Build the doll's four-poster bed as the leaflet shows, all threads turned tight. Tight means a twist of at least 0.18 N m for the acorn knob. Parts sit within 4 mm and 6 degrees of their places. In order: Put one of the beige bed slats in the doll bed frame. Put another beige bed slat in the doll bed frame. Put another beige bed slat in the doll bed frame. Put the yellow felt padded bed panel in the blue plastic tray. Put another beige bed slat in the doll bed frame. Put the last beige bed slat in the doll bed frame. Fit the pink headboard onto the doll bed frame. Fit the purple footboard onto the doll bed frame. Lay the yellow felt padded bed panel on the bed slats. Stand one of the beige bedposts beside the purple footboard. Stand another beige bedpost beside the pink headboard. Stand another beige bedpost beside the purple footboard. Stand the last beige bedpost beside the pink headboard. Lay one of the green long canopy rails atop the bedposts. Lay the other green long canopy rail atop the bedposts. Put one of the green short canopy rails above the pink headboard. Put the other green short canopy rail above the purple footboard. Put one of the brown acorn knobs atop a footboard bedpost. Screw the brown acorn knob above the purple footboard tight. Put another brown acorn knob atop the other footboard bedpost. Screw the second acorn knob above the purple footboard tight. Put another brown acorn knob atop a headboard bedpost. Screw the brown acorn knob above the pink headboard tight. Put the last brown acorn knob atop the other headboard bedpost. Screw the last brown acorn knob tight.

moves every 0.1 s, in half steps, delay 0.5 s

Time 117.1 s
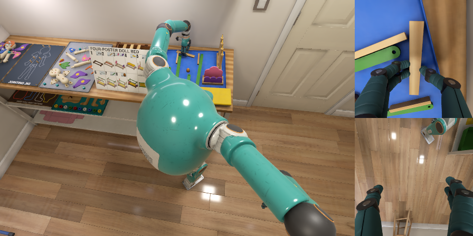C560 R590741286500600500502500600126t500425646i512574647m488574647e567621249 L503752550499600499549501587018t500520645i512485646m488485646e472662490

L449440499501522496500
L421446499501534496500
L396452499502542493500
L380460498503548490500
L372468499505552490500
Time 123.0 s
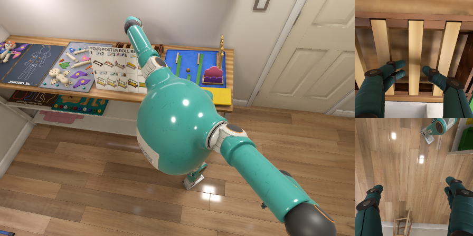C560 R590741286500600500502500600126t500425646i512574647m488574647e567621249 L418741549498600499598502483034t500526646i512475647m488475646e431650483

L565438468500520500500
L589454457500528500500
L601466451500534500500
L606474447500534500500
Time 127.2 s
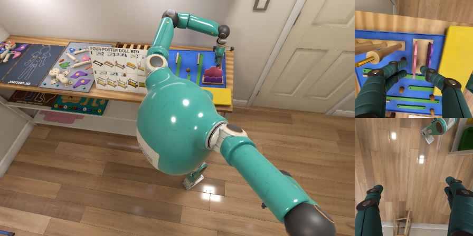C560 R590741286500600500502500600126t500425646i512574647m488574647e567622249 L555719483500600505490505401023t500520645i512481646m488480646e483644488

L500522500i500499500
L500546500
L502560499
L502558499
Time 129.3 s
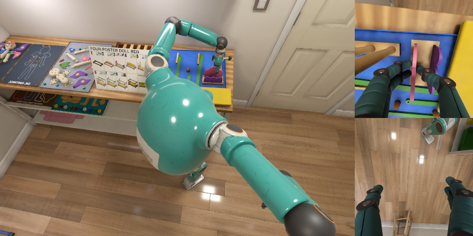C560 R590741286500600500502500600126t500425646i512574647m488574647e567622249 L556737483501600505490505401005t500512646i512489647m488490647e486653488

Lt500474485i500519490m500520490
Lt500476486
hold
Lm500520490
hold
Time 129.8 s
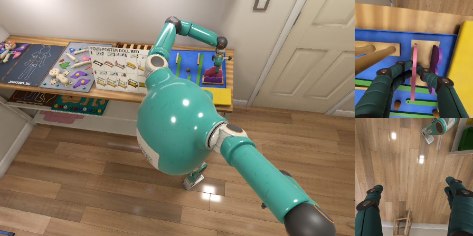C560 R590741286500600500502500600126t500425646i512574647m488574647e567622249 L556737483500600505490505401001t500510645i512492646m488492647e486653488

hold
hold
hold
L502500499
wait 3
L500468500e498476501
L500436500
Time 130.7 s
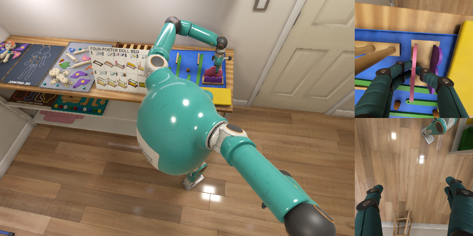C560 R590741286500600500502500600126t500425646i512574647m488574647e567622249 L556737483501600505490505401000t500509645i512492646m488492646e486653488

L500404500
L498388501
L498392501
L499414498501500502500
L500452500
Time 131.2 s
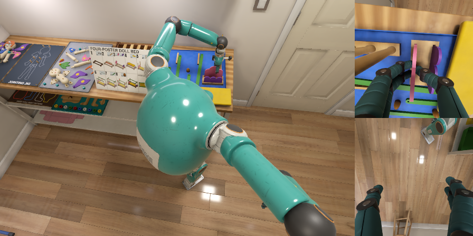C560 R590741286500600499502501600126t500425646i512574647m488574647e567621249 L556732483501600505490505401000t500509645i512492646m488492646e485649488

L500484500
hold
hold
B499501500
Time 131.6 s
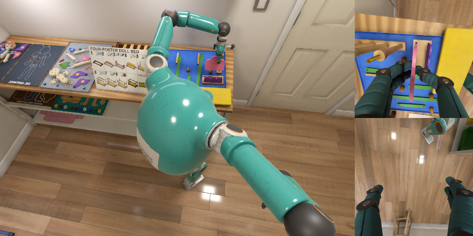C560 R590741286500600500502500600126t500425646i512574647m488574647e567621249 L556710483501600505490505401000t500509645i512492646m488492646e482639488

B495505500
B490510501
B485515502
B481520502
L498500501 B477525502
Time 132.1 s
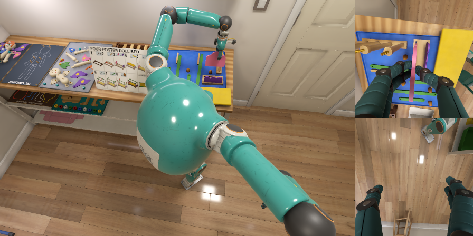C560 R590741286500600500502500600126t500425646i512574647m488574647e566621249 L556706483500600505490505401000t500509645i512492646m488492646e482638487

B473528502
B469531503
B467534503
B466535503
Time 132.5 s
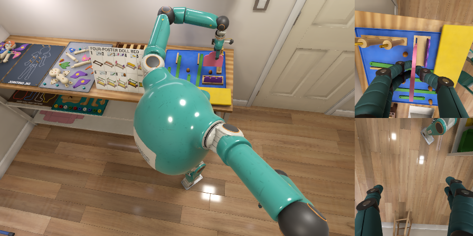C560 R584741287500600500502500600126t500425646i512574647m488574647e559621250 L549706484500600505490505401000t500509645i512492646m488492646e473638488

B465536503
B464536504
B465536503
B467534503
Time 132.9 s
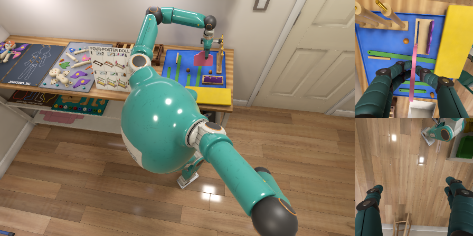C560 R567741290500600500501500600126t500425646i512574647m488574647e541621253 L530706487500600505491505401000t500509645i512492646m488492646e453638490

B469532503
B471529503
B475526502
B479522502
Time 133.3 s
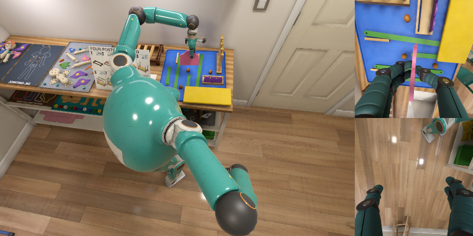C560 R546741294500600500500500600126t500425646i512574647m488574647e520621256 L507706490500600505492505400000t500509645i512492646m488492646e430638493

B483518502
B488513501
B493507500
hold
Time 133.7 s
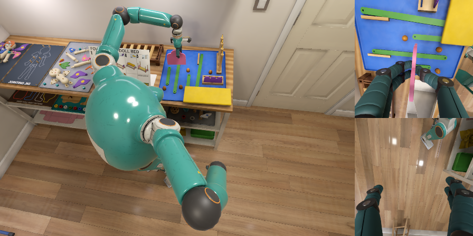C560 R527741296500600500499500600126t500425646i512574647m488574647e503621259 L487706492500600505493505400000t500509645i512492646m488492646e411638494

hold
hold
hold
hold
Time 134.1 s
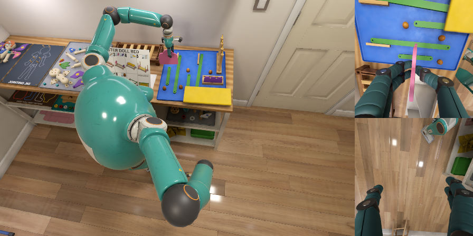C560 R517741298500600500499500600126t500425646i512574647m488574647e495621260 L476706493500600505493505400000t500509645i512492646m488492646e402638495

hold
hold
L482500523499490504500
L458500547500480506500
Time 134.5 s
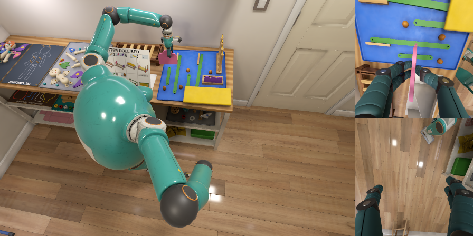C560 R518741297500600500499500600126t500425646i512574647m488574647e495621260 L477706493500600505493505400000t500509645i512492646m488492646e403638495

L436504569499472511500
L423508581500466513500
L415510588502462514500
L412512587502460514500
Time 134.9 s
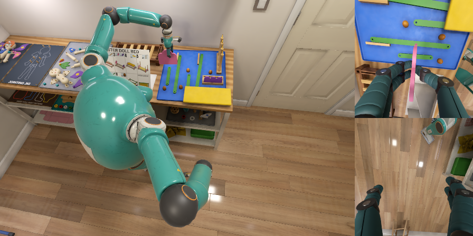C560 R518741297500600500499500600126t500425646i512574647m488574647e495621260 L476706494500600505494505400000t500509645i512492646m488492646e402638495

L409512582505460515500e462498500
L406514579505460515500t500477487m500521489e468498500
L405512577507462515500
L402514576507462517500
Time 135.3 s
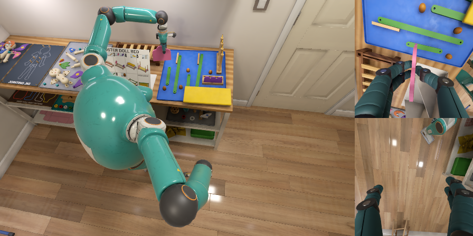C560 R518741298500600500499500600126t500425646i512574647m488574647e495621260 L459708512489599504520506402000t500509645i512492646m488492646e392639496

L401512572507462517500
L398514569509462516500
L397514565511462515500
L396514561511462515500
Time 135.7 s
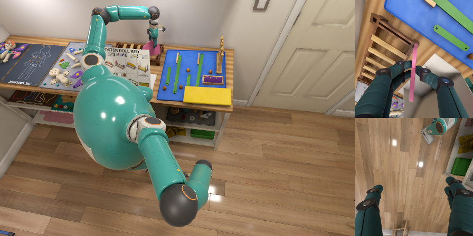C560 R518741297500600500499500600126t500425646i512574647m488574647e495621260 L441710527479598502544511411000t500509645i512492646m488492646e385640496

L393514558513464515500
L389514555514464517500
L388514551514464517500
L389514548516464516500e498514501
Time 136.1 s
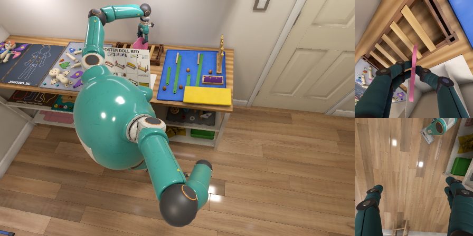C560 R518741298500600500499500600126t500425646i512574647m488574647e495621260 L418713542467595500565522428000t500509645i512492646m488492646e380642496

L393516545516466516500
L399516539515470514500
L425522528512480511500
L456522519508488506500
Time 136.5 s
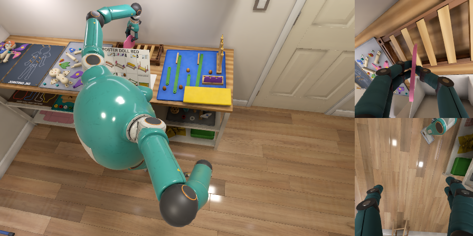C560 R518741297500600500499500600126t500425646i512574647m488574647e495621260 L394716554457590498579537451000t500509645i512492646m488492646e377646496

L480516509503494503500
hold
hold
hold
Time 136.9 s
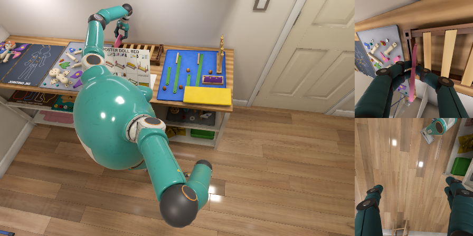C560 R518741298500600500499500600126t500425646i512574647m488574647e495622260 L371719563448585496584549476000t500509645i512492646m488492646e378651497

hold
L501504497501500502500
L503508495501500504500
L504508494
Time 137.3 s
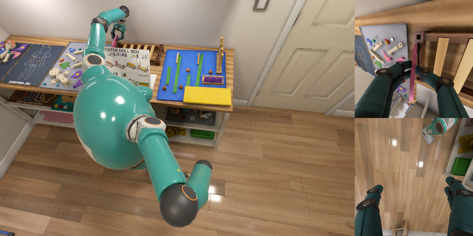C560 R518741298500600500499500600126t500425646i512574647m488574647e495621259 L367721564447585495583551480000t500509645i512492646m488492646e379653497

hold
L504504499
L506504500
L508504499
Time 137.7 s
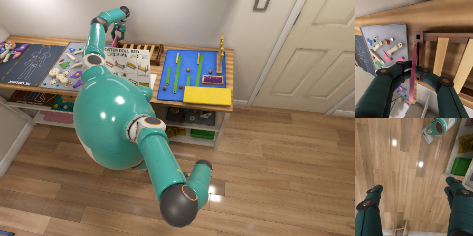C560 R518741297500600500499500600126t500425646i512574647m488574647e495621260 L367722564446584496583553480000t500509645i512492646m488492646e379653497

L506500498499500498500
L500498500498500492500
L492496502497498484500
L489496504496496482500
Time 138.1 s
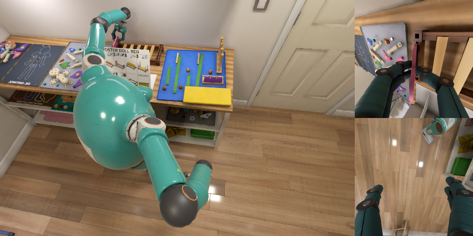C560 R518741297500600500499500600126t500425646i512574647m488574647e495621260 L368723564445584496582553480000t500509645i512492646m488492646e379654497

L489496504496498482500
L488496502498498482500
L486496502498498482500
L486498502498498482500
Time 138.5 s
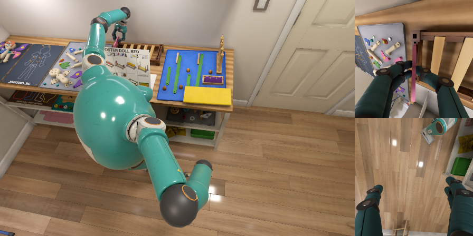C560 R518741298500600500499500600126t500425646i512574647m488574647e495621260 L368723564450586495585548480000t500509645i512492646m488493646e378653497

L489500504498498482500
L487500504499498484500
L489500504499498484500
L489502504499498484500
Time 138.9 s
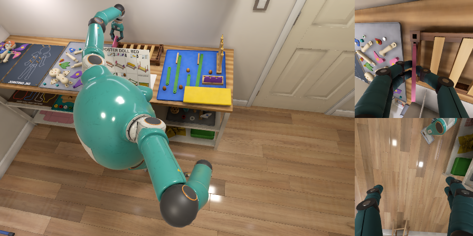C560 R518741297500600500499500600126t500425646i512574647m488574647e495621260 L365723564464593492592534481000t500509645i512492646m488493646e375653497

L489504504501498485500
L490506501502498487500
L490506501504498486500
L489510499505498488500
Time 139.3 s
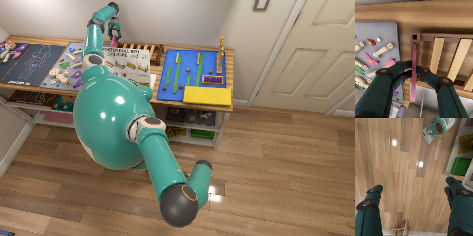C560 R518741298500600500499500600126t500425646i512574647m488574647e495621260 L363723565475596491596524483000t500509645i512492646m488493646e374655496

L492510496505500490500
L494508494508500491500
L496506493510498493500
L496508493509498495500
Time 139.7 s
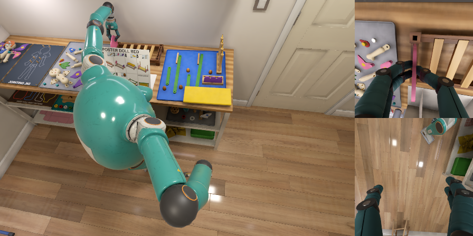C560 R518741297500600500499500600126t500425646i512574647m488574647e495621259 L361724565485599492598514484000t500509645i512492646m488493646e371656496

L498508494507500496500
L499506496
L499504498
hold
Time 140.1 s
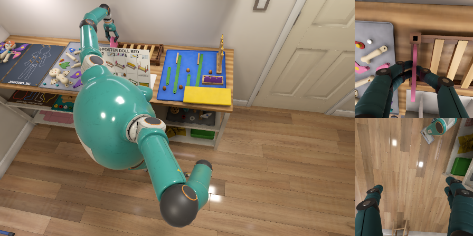C560 R518741298500600500499500600126t500425646i512574647m488574647e495621260 L359726564491600498599508485000t500509645i512492646m488492646e361652493

hold
Lt500478487i500517492m500520489
L500498500t500489495i500508497m500510496
Lt500501500i500500501m500500501
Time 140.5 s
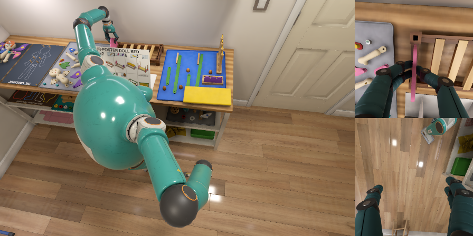C560 R518741297500600500499500600126t500425646i512574647m488574647e495621260 L359727564493600501599507485000t500509645i512492646m488492646e357650491

L500496500t500502500i500498500m500499500
L500492500t500502500i500497500m500497500
L500466500t500503499i500496499m500496499
L502436499t500508500i500491500m500490500
L507410496500502500500t500510500i500490500m500489500
L518402490500508500500t500507500
L536418480500514500500t500504500
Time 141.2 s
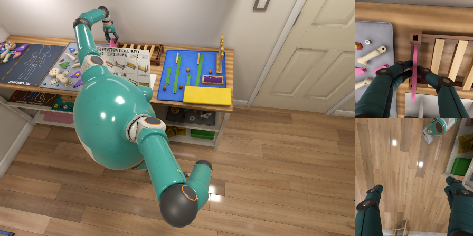C560 R518741298500600500499500600126t500425646i512574647m488574647e495621260 L359727564493600501599507485004t500512645i512491647m488491647e357649491

L555444468500520500500
L576472457498528501500
L596494446498536501500
L607508440498540501500
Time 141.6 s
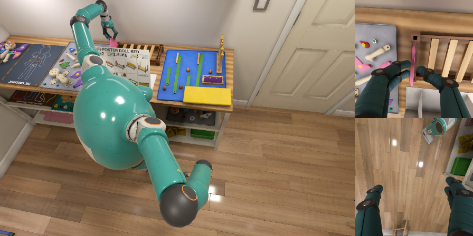C560 R518741297500600500499500600126t500425646i512574647m488574647e495621259 L360712563493600501599507484021t500520645i512482646m488482647e354642489

L612510437497542499500
L612512437497542499500
L612512437497542499500
L613512439497540499500e534504521
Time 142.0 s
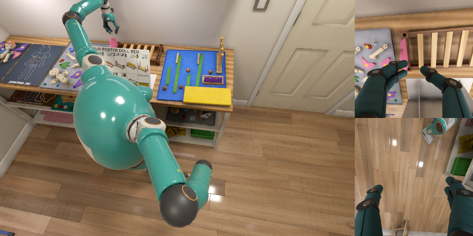C560 R518741297500600500499500600126t500425646i512574647m488574647e495622260 L374702555493600502594507467026t500522645i512479646m488479647e350636485

L612512437496540499500e543504524
L612510437497542497500
L612516437497542499500
L611506441497542497500
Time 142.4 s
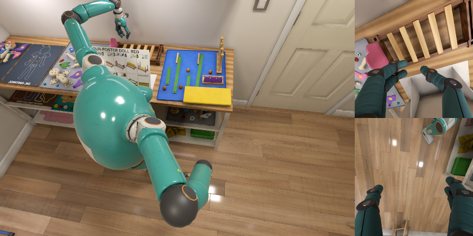C560 R518741297500600500499500600126t500425646i512574647m488574647e495622260 L402704540494600503577506436026t500522645i512479646m488479647e352637486

L610512437497542499500
L612512437497540497500
L613510439497540497500e585514517
L611510439497542497500
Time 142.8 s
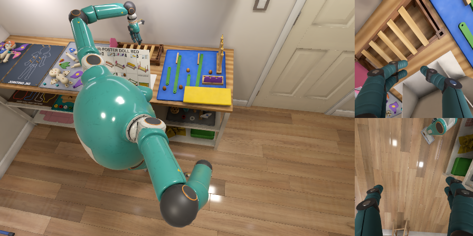C560 R518742297499600499499501600126t500425646i512574647m488574647e495621260 L423707528495600502556505418026t500522645i512479646m488479647e363639492

L611512439499542496500
L605522441499538498500
L595530448499534498500
L566544464497524499500
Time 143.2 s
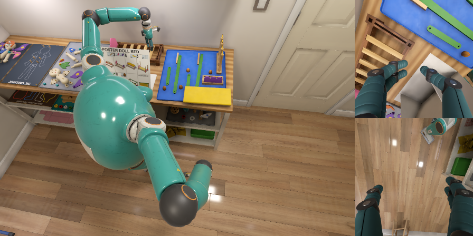C560 R518741297500600500499500600126t500425646i512574647m488574647e495621260 L448709515497600501529502404026t500522645i512479646m488479647e380643496

L534552481497514499500
L512534492
L502512499
hold
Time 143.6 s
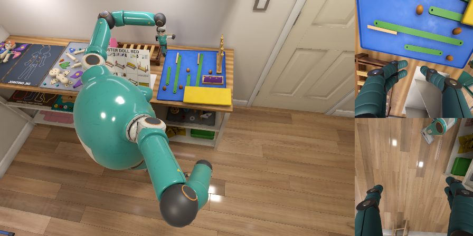C560 R518741297500600500499500600126t500425646i512574647m488574647e495621260 L472713502499600501499501400026t500522645i512479646m488479647e400648497

hold
hold
B502497500
B507491500
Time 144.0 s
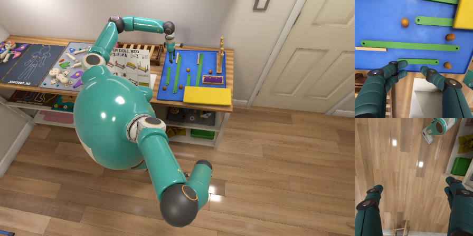C560 R518741298500600500499500600126t500425646i512574647m488574647e495621260 L479721498500600500489500401026t500522645i512479646m488479647e405652496

B513484501
B518477501
B522472502
B525469502
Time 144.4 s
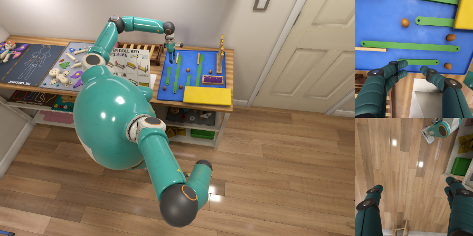C560 R518741297500600500499500600126t500425646i512574647m488574647e495621259 L479721498500600500489500401026t500522645i512479646m488479647e405652496

B526467502
B525467501
B523470501
B521474501
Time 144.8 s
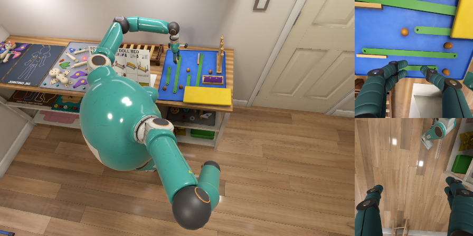C560 R530741295500600500499500600126t500425646i512574647m488574647e507621257 L490721496500600500490500401026t500522645i512479646m488479647e416652494

B517480501
B511486501
B505493500
hold
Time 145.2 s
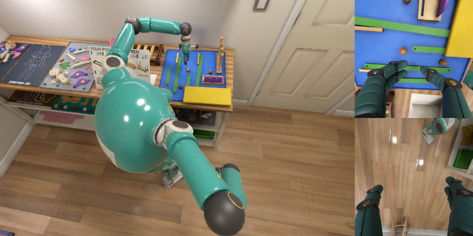C560 R548742292500600500498500600126t500425646i512574647m488574647e525621254 L507721493499600500490500400026t500522645i512479646m488479647e433652490

hold
L498500501
hold
hold
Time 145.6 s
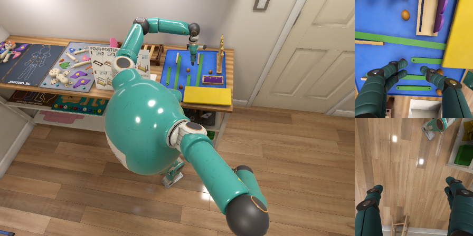C560 R557742291499600500498500600126t500425646i512574647m488574647e534621253 L516721492499600500490500400026t500522645i512479646m488479647e441652489

hold
hold
L524504488t500499500i500501500m500502500
L552510473502500499500t500498499i500502499m500503499
